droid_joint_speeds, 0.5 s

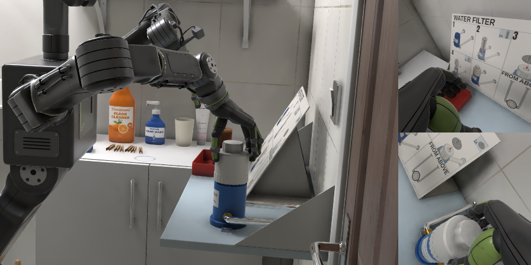R joints 124 49 -113 117 -94 55 -137, 469 -140 165, 0 -2 -100, 88 48 -1, 70, tips 15 6 125, 22 91 125, 4 90 125, -12 85 122, -27 83 111. L joints 132 37 -100 129 89 -101 147, 399 142 241, 28 -21 -94, -58 -82 1, 73, tips 15 -3 124, 21 -91 126, 4 -91 126, -13 -91 121, -27 -91 109. Torso joints 449. Base. Camera 439 -1524 498, -3 98 -20, 100 4 5

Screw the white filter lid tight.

[0.00, -0.61, 0.03, -0.10, -0.13, 1.10, 2.20, 0.42, 0.000, 0.000, 0.000, 0.000, 0.000, 0.000, 0.000, -0.002, 0.000, 0.000, 0.000, 0.000, 0.000, 0.000, 0.000, 0.00, 0.00, 0.00, -0.01, 0.00, 0.00, 0.00, 0.25, 0.000, 0.000, 0.000, 0.000, 0.000, 0.000, 0.000, 0.000, 0.000, 0.000, 0.000, 0.000, 0.000, 0.000, 0.000, 0.000, 0.000, 0.000, 0.000]
